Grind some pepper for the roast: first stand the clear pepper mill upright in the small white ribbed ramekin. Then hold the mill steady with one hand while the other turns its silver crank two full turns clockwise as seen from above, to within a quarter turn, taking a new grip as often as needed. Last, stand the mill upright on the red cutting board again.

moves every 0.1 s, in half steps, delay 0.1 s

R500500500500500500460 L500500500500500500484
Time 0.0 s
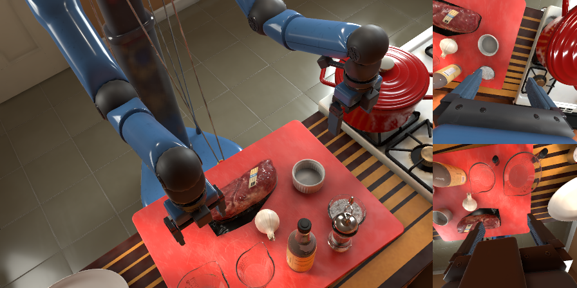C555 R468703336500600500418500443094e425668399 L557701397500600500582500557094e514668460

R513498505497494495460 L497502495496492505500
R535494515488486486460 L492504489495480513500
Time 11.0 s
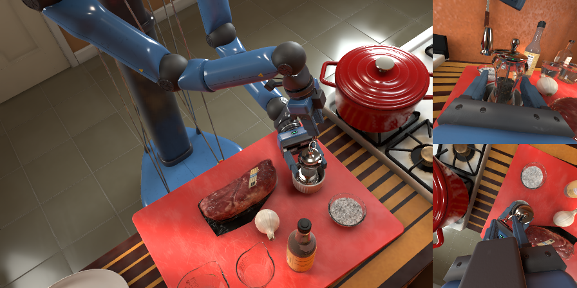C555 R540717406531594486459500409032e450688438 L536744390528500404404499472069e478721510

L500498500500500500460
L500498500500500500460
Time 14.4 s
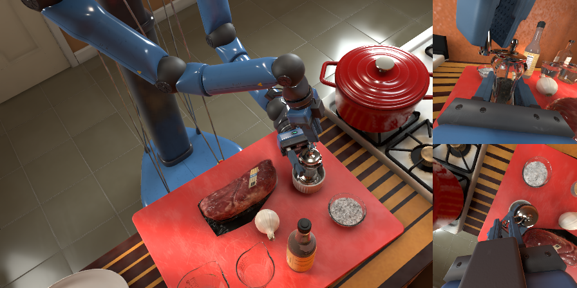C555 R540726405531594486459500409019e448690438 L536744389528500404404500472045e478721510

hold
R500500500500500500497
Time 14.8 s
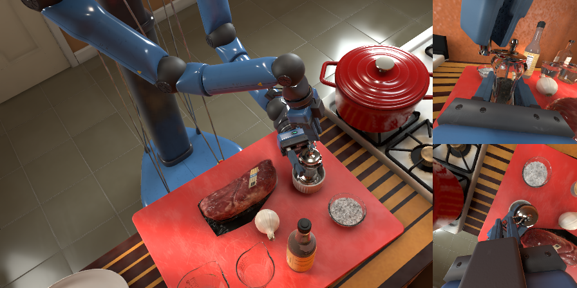C555 R540726405531594486459500409013e448690438 L536744389528500404404500472045e478721510

hold
R499500498500500500497
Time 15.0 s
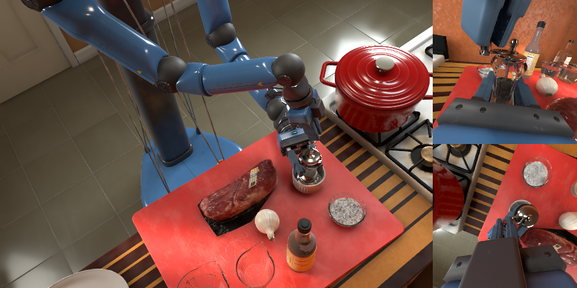C555 R540726406531594486460500409011e448690438 L536744389528500404404500472045e478721510

hold
hold
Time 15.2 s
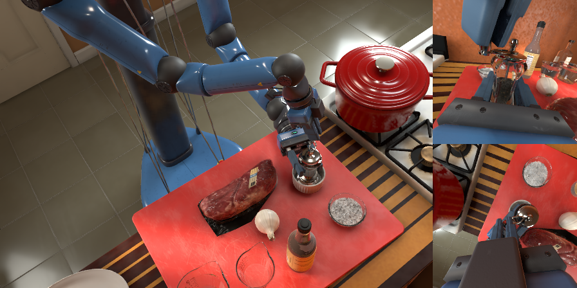C555 R540726406531594486460500409010e448690438 L536744389528500404404500472045e478721510

hold
R500500497
R510500493
R521500488
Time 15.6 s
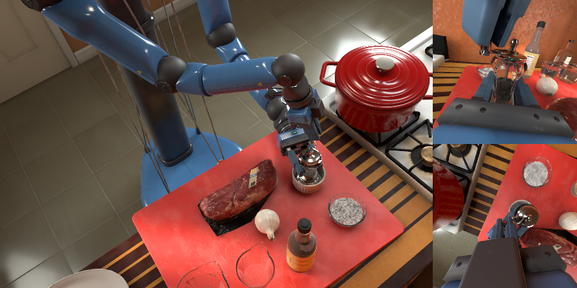C555 R540726406531594486460500408010e448690438 L536744389528500404404500472045e478721510

R528500478 L500504503
R533500467
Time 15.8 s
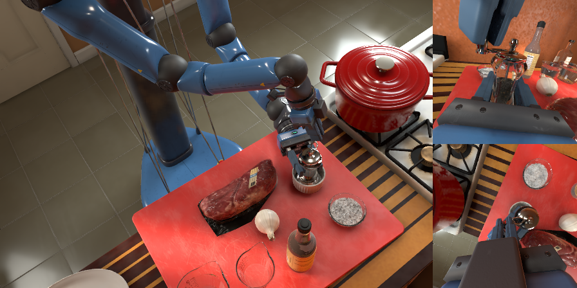C555 R542726405531594486460500409010e450688437 L536744389528500404404500472045e479721510

R531500454
R523500445
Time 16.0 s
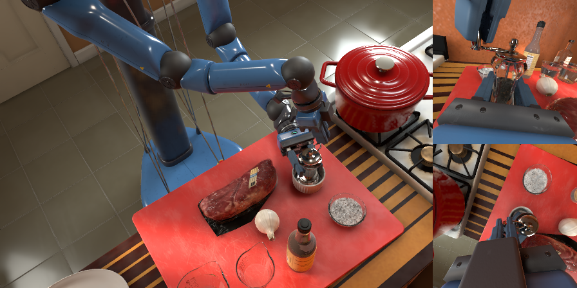C555 R546726401531594487460500409010e453683435 L536744389528500404404500472045e479721510

R508500438
R494500436
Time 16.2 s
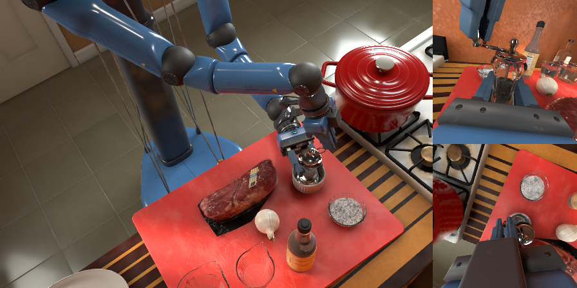C555 R549726396531594487460501409010e456677432 L536744389528500404404500472045e479721510

R478500440
R465500446
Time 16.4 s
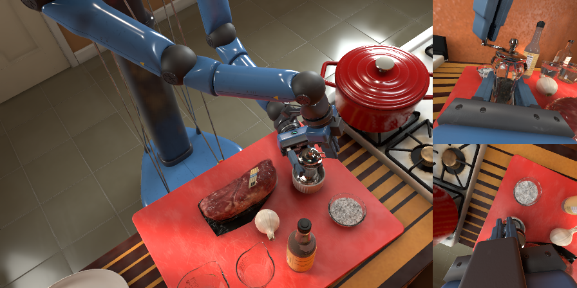C555 R549726389531594487459500409010e457673428 L536744389528499404404500472045e478721510

R456500458
R449500469
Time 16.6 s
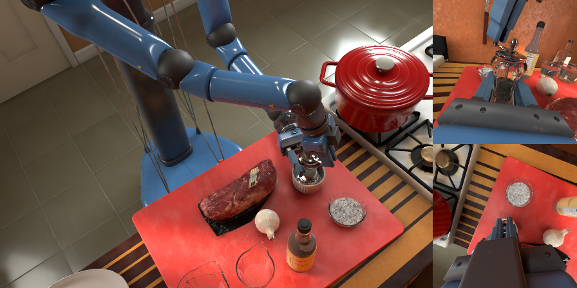C555 R545726383531594487459500409010e454675426 L536744389528499404404500472045e478721510

R442500484
R439500496
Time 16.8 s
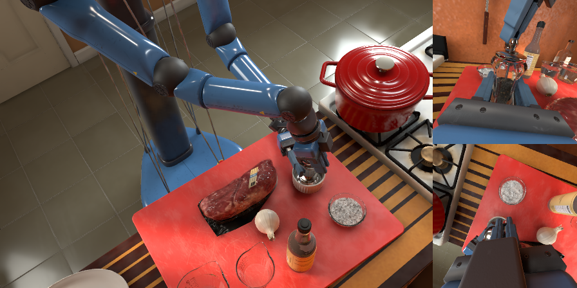C555 R539726380532594486459500409010e450680425 L536744389528500404404500472045e478721510

R440502512
R447502525
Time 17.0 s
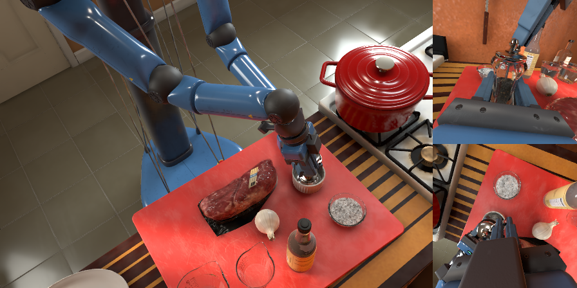C555 R533726380532594486460500409010e445687425 L536744389528500404404500472045e478721510

R454502539
R467502550
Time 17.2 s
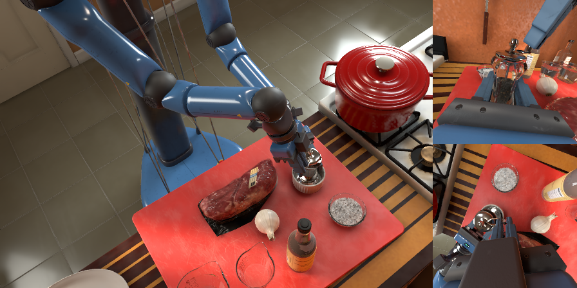C555 R527726382532594486459500409010e441693428 L536744389528499404404500472045e478721510

R481502560 L501504502
R496504564
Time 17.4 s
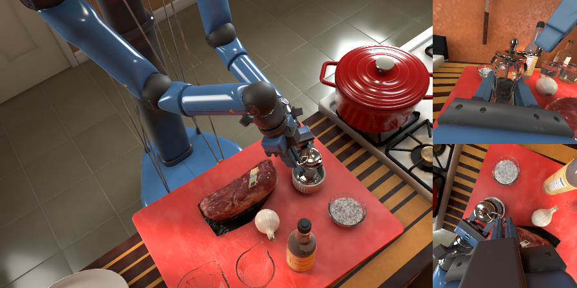C555 R523725387532594485459500409010e437697431 L536744389528499404404500472045e478721510

R513504564
R528504561
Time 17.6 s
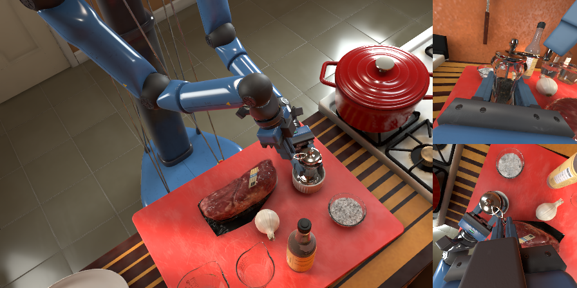C555 R521725394531594485459499409010e436700434 L536744390528499404404499472045e478721510

R544504552
R553502541
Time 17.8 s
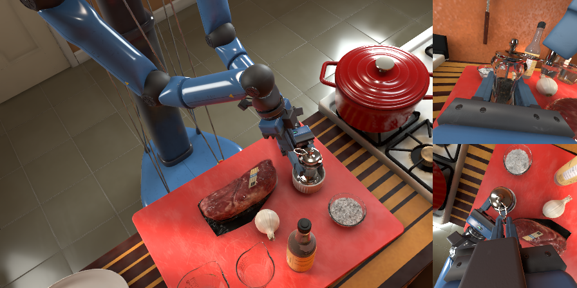C555 R523725400531594485459499409010e437700437 L536744389528500404404499472045e478721510

R560502526
R562502512
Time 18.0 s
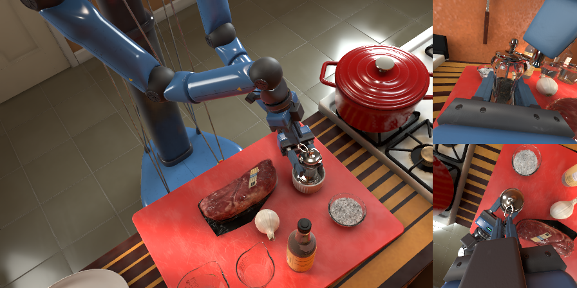C555 R529726405531594486459499409010e440698439 L536744389528500404404499472045e479721510

R563502495
R559502480
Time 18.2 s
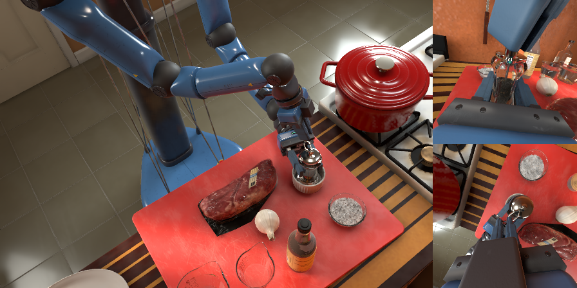C555 R536726406531594486459500409010e445693439 L536744389528500404404499472045e479721510

R550502467
R541502454
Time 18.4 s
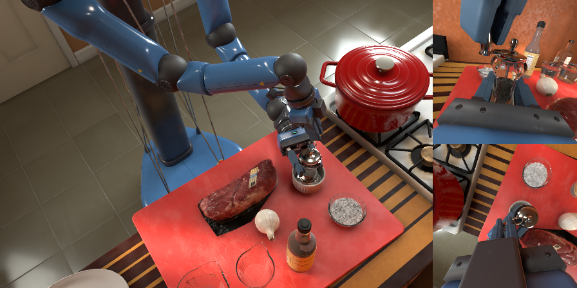C555 R542726405531594486459500409010e450687437 L536744389528500404404500472045e479721510

R528502442
R513502435
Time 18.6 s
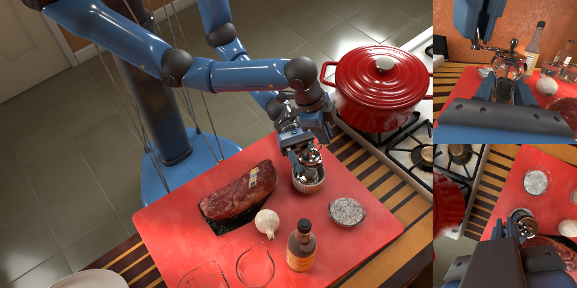C555 R547726401531594487460500409010e455681435 L536744389528500404404500472045e479721510

R496502435
R481502438
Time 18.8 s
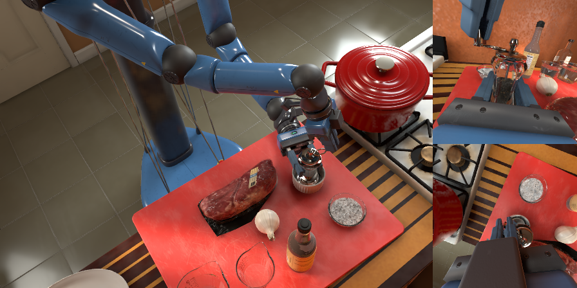C555 R550725394532594487459501409010e457675431 L536744389528499404404501472045e479721510

R467502442
R457502452
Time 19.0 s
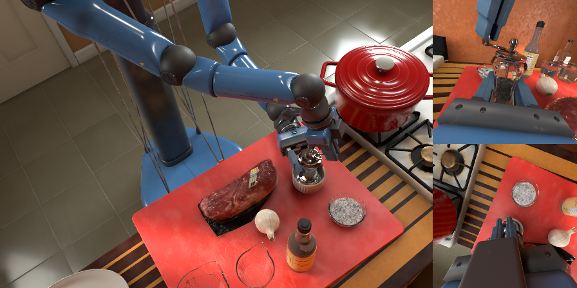C555 R548726387532594486459500409010e456673427 L536744389528499404404500472045e478721510

R449502465
R442502477
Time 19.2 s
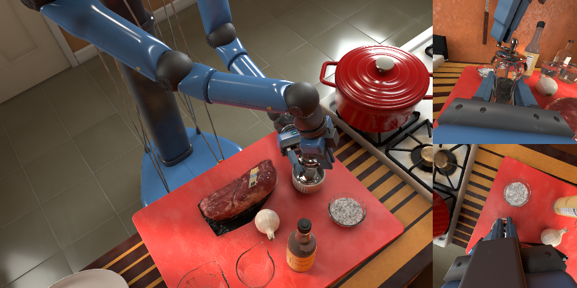C555 R544726382532594486459500409010e453676425 L536744389528500404404500472045e478721510

R438502492
R439502506
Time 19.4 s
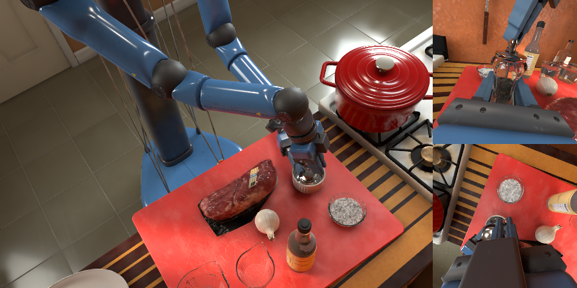C555 R537726380532594486460500409010e449682425 L536744389528500404404500472045e479721510

R444502522
R451502534
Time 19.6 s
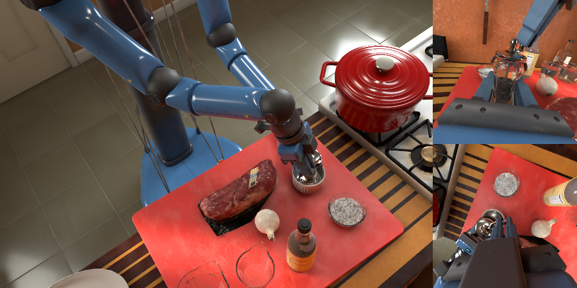C555 R531726380532594486459500409010e444689426 L536744389528500404404500472045e479721510

R462502546
R474502557
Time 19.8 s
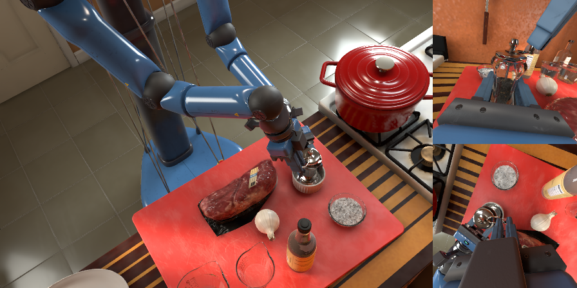C555 R525726383532594486459500409010e440694429 L536744389528499404404500472045e478721510

R491502565
R507504566
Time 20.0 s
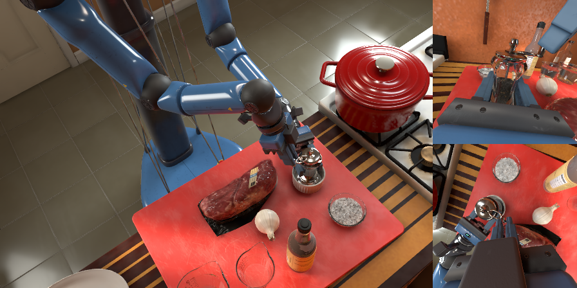C555 R522725389532594485459500409010e437698432 L536744390528499404404499472045e478721510

R525504563
R539504556
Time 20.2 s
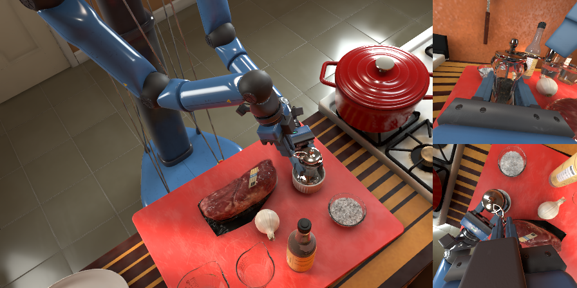C555 R522725396531594485459499409010e436700435 L536744390529500404404499471045e479721510

R550504543 L497504500500500497500
R556502531
